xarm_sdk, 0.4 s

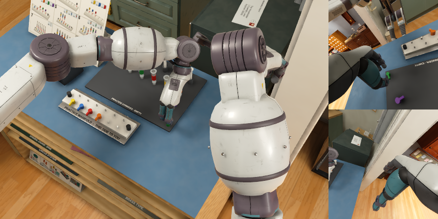R 792 -156 492, 0 0 -100, 100 0 0, 119, tips 21 -14 152, 30 130 154, 6 130 155. L 784 141 74, -3 -2 -100, 84 54 -4, 38, tips 21 -29 153, 33 -87 155, 9 -87 154. Base. Camera 285 -440 1189, 36 44 -82, 76 -65 -2
right.set_servo_cartesian([792.2, -155.7, 491.9, 179.9, 0.1, 90.0])
right.set_gripper_position(850)
right.move_thumb(21.3, -13.6, 151.9)
right.move_index(30.0, 129.6, 153.6)
right.move_middle(5.7, 130.3, 154.5)
left.set_servo_cartesian([784.2, 141.0, 74.0, -177.7, 0.1, 122.5])
left.set_gripper_position(272)
left.move_thumb(21.2, -28.7, 153.4)
left.move_index(33.4, -87.2, 154.9)
left.move_middle(8.7, -87.2, 154.5)
base.move(0.0, 0.0, 0.0)

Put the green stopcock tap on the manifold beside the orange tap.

right.set_servo_cartesian([791.9, -154.9, 492.0, 179.8, 0.1, 90.0])
right.move_thumb(21.2, -13.5, 151.9)
right.move_middle(5.7, 130.2, 154.5)
left.set_servo_cartesian([785.3, 139.5, 60.1, -178.2, 0.1, 121.5])
left.move_thumb(21.3, -28.7, 153.4)
left.move_index(33.2, -86.7, 154.9)
left.move_middle(8.7, -86.6, 154.7)
base.move(-0.1, 0.0, 0.0)
